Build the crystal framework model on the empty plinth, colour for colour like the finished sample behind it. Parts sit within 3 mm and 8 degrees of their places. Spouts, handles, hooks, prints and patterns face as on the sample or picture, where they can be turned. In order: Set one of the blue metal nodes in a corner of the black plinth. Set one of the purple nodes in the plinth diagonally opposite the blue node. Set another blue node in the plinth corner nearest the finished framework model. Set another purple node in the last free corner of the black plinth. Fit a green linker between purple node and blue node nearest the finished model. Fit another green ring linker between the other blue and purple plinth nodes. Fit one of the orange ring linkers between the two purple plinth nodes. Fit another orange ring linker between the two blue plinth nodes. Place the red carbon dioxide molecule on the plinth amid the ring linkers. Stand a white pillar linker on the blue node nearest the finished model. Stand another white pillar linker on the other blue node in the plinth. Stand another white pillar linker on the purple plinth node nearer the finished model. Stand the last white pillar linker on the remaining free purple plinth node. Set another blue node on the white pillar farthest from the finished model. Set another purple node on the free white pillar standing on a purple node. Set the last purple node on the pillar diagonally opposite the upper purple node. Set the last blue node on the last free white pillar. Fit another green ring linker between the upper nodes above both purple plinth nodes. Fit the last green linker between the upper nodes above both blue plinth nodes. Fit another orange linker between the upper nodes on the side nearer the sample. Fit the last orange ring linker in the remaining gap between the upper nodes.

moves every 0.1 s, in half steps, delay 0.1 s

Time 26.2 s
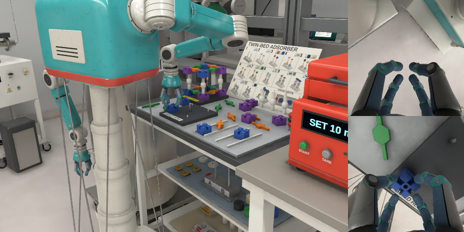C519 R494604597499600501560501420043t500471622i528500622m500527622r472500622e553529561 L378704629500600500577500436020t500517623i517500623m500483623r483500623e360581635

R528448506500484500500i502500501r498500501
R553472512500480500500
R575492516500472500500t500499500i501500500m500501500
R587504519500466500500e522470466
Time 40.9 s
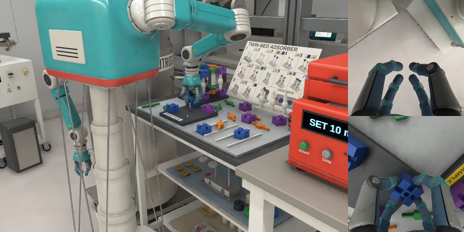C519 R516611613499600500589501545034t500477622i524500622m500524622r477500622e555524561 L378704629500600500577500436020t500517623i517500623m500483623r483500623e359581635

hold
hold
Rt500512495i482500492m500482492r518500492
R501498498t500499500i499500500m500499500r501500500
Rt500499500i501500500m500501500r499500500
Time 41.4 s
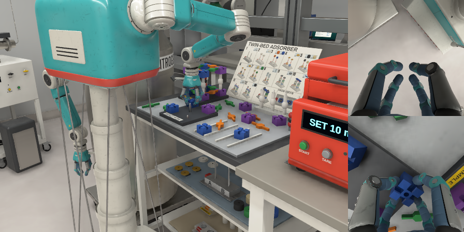C519 R516611613499600500589501545036t500476622i525500622m500525622r476500622e555524561 L378704629500600500577500436020t500517623i517500623m500483623r483500623e359581635

R499494497t500498500i502500500m500502500r498500500
R499478497t500497500i503500500m500503500r497500500
R503460499r497500500
R513446499
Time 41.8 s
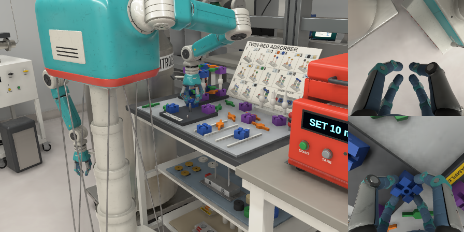C519 R516608613499600500589501545042t500473622i528500622m500528622r473500622e555523561 L378704629500600500577500436020t500517623i517500623m500483623r483500623e359581635

R529442496t500498500i502500500m500502500r497500500
R556460494t500497501i503500501m500503501r497500501
R579484490500502500500t500497501r497500501
R595498487
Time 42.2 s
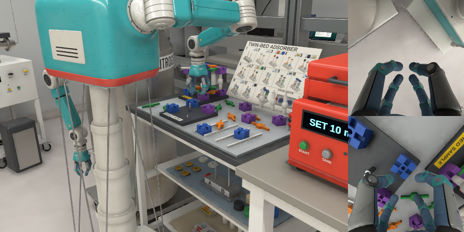C519 R525599612499600500589501545047t500470623i530500623m500530623r470500623e559516556 L378704629500600500577500436020t500517623i517500623m500483623r483500623e359581635

R601504488500502500500i501500500m500501500e518492460
R602506486500504500500t500499500m500501500r499500500e514494463
R604508486501504498500e512494470
R604508486e509504471
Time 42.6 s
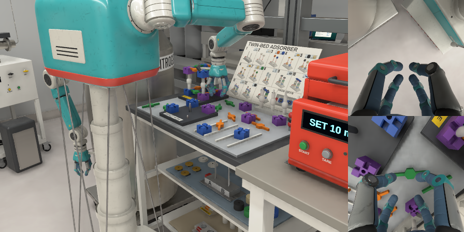C519 R547600609499600500591501543050t500468623i532500623m500532623r468500623e563514547 L378704629500600500577500436020t500517623i517500623m500483623r483500623e360581635

R601506488500502500500e506508479
R593506487
R582506489501502498500
R554514493
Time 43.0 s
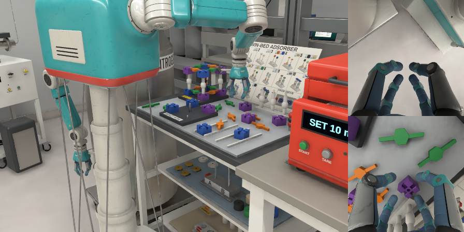C519 R569602607499600500591501541050t500468623i532500623m500532623r468500623e565515543 L378704629500600500577500436020t500517623i517500623m500483623r483500623e359581635

R527520496
R510514497
hold
hold
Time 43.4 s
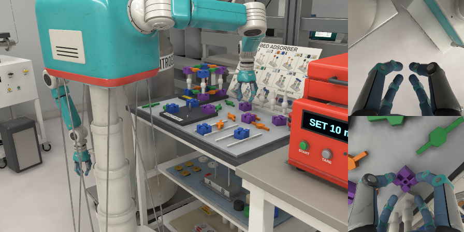C519 R575606606500600500591500541050t500468623i532500623m500532623r468500623e564518543 L378704629500600500577500436020t500517623i517500623m500483623r483500623e359581635

hold
R498512499t500502499i496500499m500496499r504500499
R501528498t500508498i489500497m500489497r512500497
R499536497t500503500i495500499m500495499r505500499
R499534497t500499501i503500501m500503501r497500501
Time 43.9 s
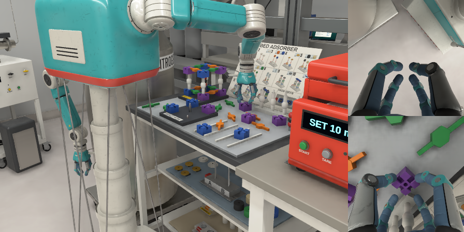C519 R575609606500600500591500541044t500471622i528500622m500528622r472500622e564520543 L378704629500600500577500436020t500517623i517500623m500483623r483500623e359581635

R499528497
R500518500500500500500
R498508499t500499500
Rt500499500
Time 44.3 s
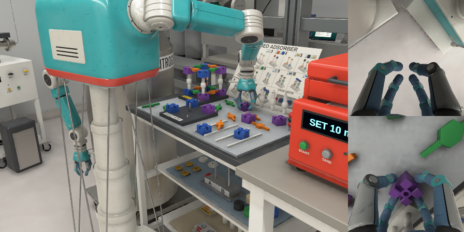C519 R575616606500600500591500541046t500470623i530500623m500530623r470500623e562524545 L378704629500600500577500436020t500517623i517500623m500483623r483500623e359581635

hold
hold
Rt500505500i495500500m500495500r505500500
hold
Rt500505500i495500500m500495500r505500500
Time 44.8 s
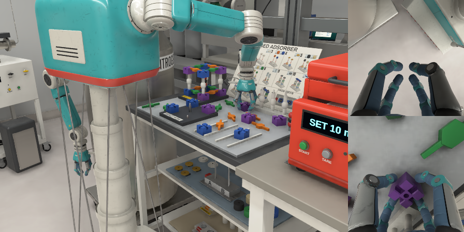C519 R575616606500600500591500541043t500472623i529500623m500529623r471500623e562525545 L378704629500600500577500436020t500517623i517500623m500483623r483500623e359581635

Rt500503499i495500498m500495498r505500498
Rt500515493i478500490m500478490r522500490
Rt500524487i467500480m500467480r533500480
R500486500i469500482m500469482r531500482
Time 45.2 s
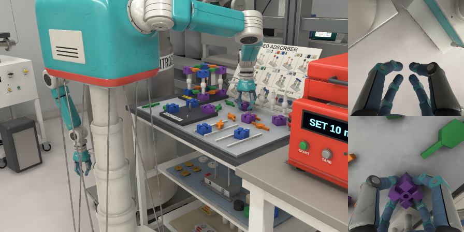C519 R575616606500600500591500541034t500476622i524500622m500524622r476500622e562525545 L378704629500600500577500436020t500517623i517500623m500483623r483500623e359581635

R498466499t500517492i475500488m500475488r525500488
R490446494m500476488r524500488
R475434488500496500500t500516493m500477489
R453440478500494500500i476500489r523500489
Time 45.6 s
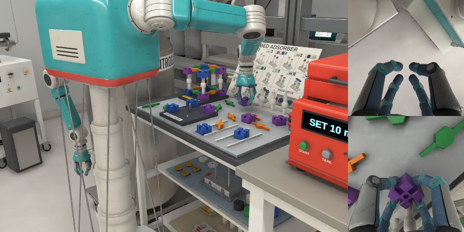C519 R572606604500600500591500542034t500476622i524500622m500524622r477500622e565518541 L378704629500600500577500436020t500517623i517500623m500483623r483500623e359581635

R429458466500494500500
R413478458499494502500i477500489m500478489
R404488454499492502500t500515493m500478490r522500489
R400494455500490500500i478500489r522500490
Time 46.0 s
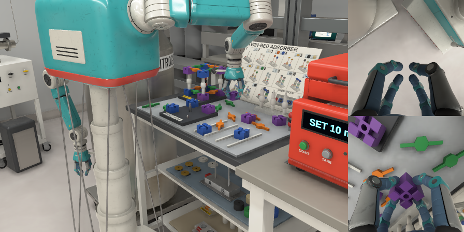C519 R557601597500600500589500546034t500476622i524500622m500524622r476500622e567513535 L378704629500600500577500436020t500517623i517500623m500483623r483500623e359581635

R400496455500490500500m500479490e502494490
R400496453499490502500e501494498
R400494453499492502500e499504502
R399496450500492500500
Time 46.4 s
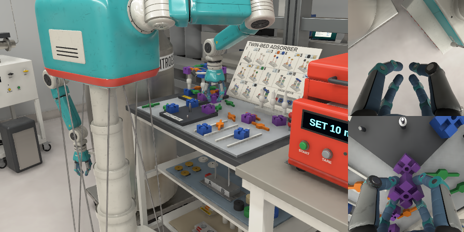C519 R536600587500600500585500552034t500476622i524500622m500524622r476500622e567511532 L378704629500600500577500436020t500517623i517500623m500483623r483500623e359581635

R400496453500492500500
R410502457499492502500
R422514463499494502500t500514494i479500490m500479491r521500490
R444526474500496500500
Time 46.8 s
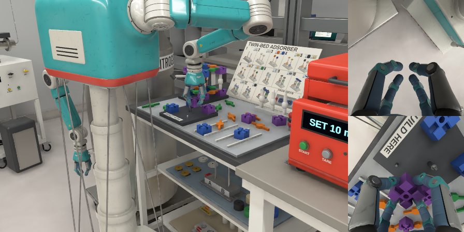C519 R515600578499600500582501557034t500476622i524500622m500524622r476500622e567516535 L378704629500600500577500436020t500517623i517500623m500483623r483500623e359581635

R471534487
R490528494
R497514497
Rm500480491r520500491
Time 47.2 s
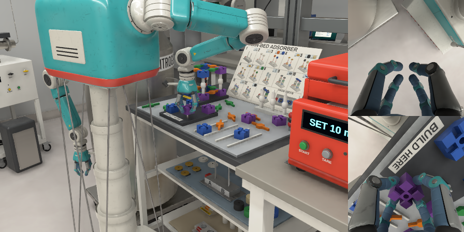C519 R510607575499600500582500558034t500476622i524500622m500524622r476500622e565524538 L378704629500600500577500436020t500517623i517500623m500483623r483500623e359581635

hold
Ri480500491
hold
R501500498
R501504498501500498500
R501508498
R500508500
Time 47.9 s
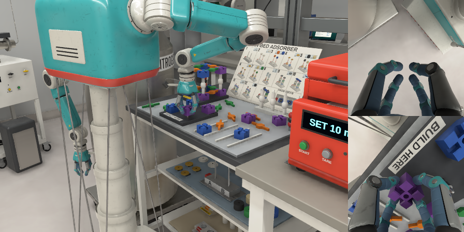C519 R510608575500600500582500558034t500476622i524500622m500524622r476500622e564524537 L378704629500600500577500436020t500517623i517500623m500483623r483500623e359581635

R498508499
R498508499
R500510500
R500510500
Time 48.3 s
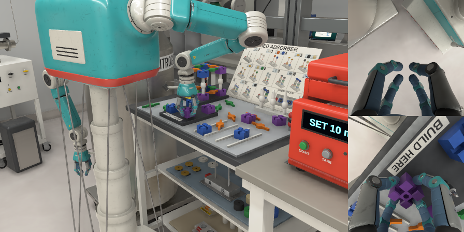C519 R510610575500600500582500558034t500476622i524500622m500524622r476500622e564526537 L378704629500600500577500436020t500517623i517500623m500483623r483500623e359581635

R501508498
R501506498
hold
Ri479499490m500479490r521499490
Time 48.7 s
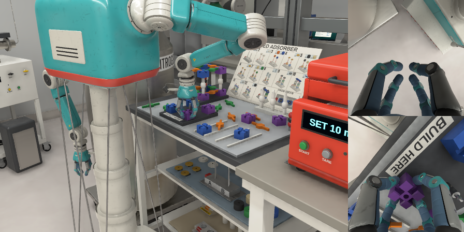C519 R510612575500600501581500558034t500476622i524500622m500524622r476500622e564527537 L378704629500600500577500436020t500517623i517500623m500483623r483500623e359581635

Rt500517493i476499488m500476488r524499488
Rt500519491i473499486m500473486r527499486
Rt500510496i485500494m500486494r514500494
Rt500499500i500500501m500500501r500500501
R500498500t500498500i501500500m500501500r498500500
R500496500t500497500i503500500m500503500r498500500
R501488498t500497500i503500500m500503500r497500500
R499470497i502500500m500502500r498500500
R498448499500498500500t500499500
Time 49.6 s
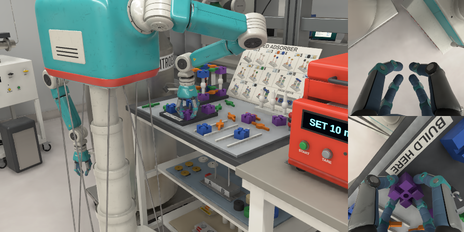C519 R510611575500600500581500558041t500473622i527500623m500527623r473500623e564527537 L378704629500600500577500436020t500517623i517500623m500483623r483500623e359581635

R499430502500494500500i501500500m500502500r499500500
R495430507500490500500t500499500i502500500m500502500r498500500e506448511
R485446518500488500500m500502500r498500500
R471472536498486499500t500498500i502500500m500502500r498500500
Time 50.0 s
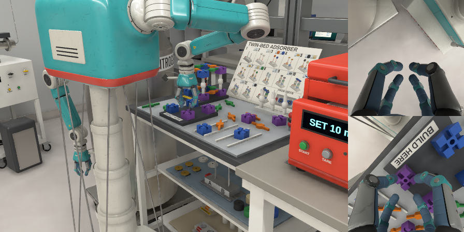C519 R509597576500600501578500562044t500471622i529500623m500529623r471500623e565516540 L378704629500600500577500436020t500517623i517500623m500483623r483500623e359581635

R458496554498482499500
R448512568500476500500
R441516576500472500500
R437516579500470500500
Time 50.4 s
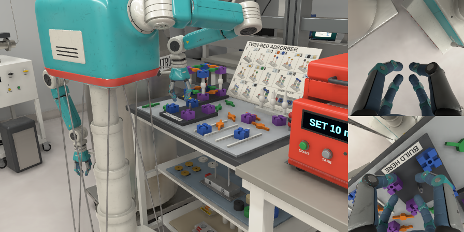C519 R501597586500600500570500572047t500470622i530500623m500530623r470500623e561519553 L378704629500600500577500436020t500517623i517500623m500483623r483500623e359581635

R437516579500468500500
R437518579499468502500
R439518579501468503500
R439516579502468501500
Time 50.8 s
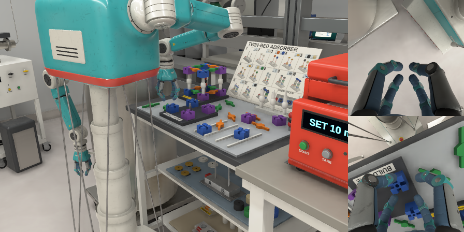C519 R488601604500600499551501586048t500469622i531500623m500531623r470500623e548523571 L378704629500600500577500436020t500517623i517500623m500483623r483500623e359581635

R437516579502470501500
R441516576500476500500
R445518571500480500500
R455520556502484501500
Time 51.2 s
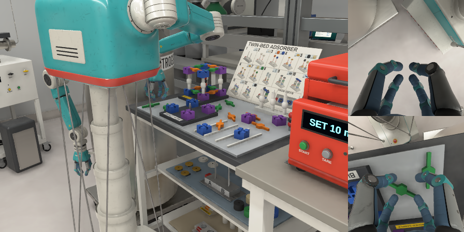C519 R475605621500600499531501595048t500469622i531500623m500531623r470500623e532526584 L378704629500600500577500436020t500517623i517500623m500483623r483500623e359581635

R472522534502490501500
R488518515
R497508503
hold
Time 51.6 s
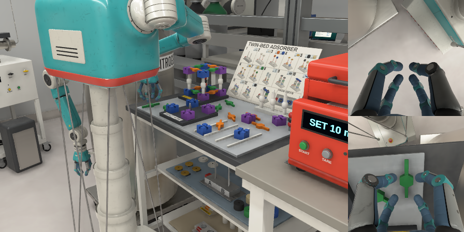C519 R468610629500600499523501597048t500469622i531500623m500531623r470500623e522530589 L378704629500600500577500436020t500517623i517500623m500483623r483500623e359581635

R500498500
hold
hold
R501508498t500503500i496500500m500496500r504500500
R500520500
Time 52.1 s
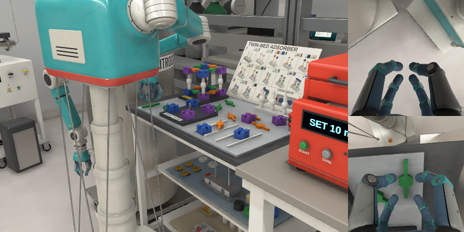C519 R468610630500600500523500597048t500469622i531500623m500531623r470500623e522530589 L378704629500600500577500436020t500517623i517500623m500483623r483500623e359581635

R500522500t500503500
R500520500t500503500i494500499m500495499r505500499
R501516498t500513496i480500492m500480492r520500492
R501512498t500503500i495500499m500495499r505500499
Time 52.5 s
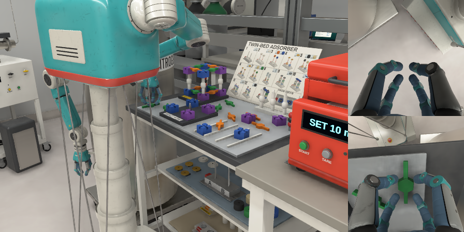C519 R468615630500600500523501597040t500473622i526500623m500526623r474500623e520533588 L378704629500600500577500436020t500517623i517500623m500483623r483500623e359581635

R500506500t500497501i505500502m500505502r495500502
Rt500495502i508500503m500508503r492500503
R500500500
Ri503500501r497500501
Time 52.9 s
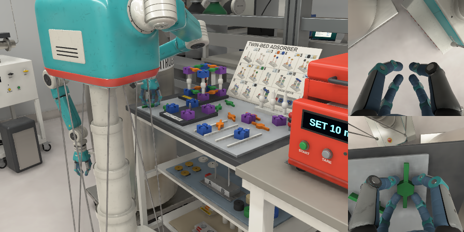C519 R468617630500600500523500597036t500475623i524500623m500524622r476500622e520534588 L378704629500600500577500436020t500517623i517500623m500483623r483500623e359581635

Rt500504500i497500500m500497500r503500500
Rt500505500i495500500m500496500r504500500
Rt500505500m500495500r505500500
Rt500501500i498500500m500499500r501500500
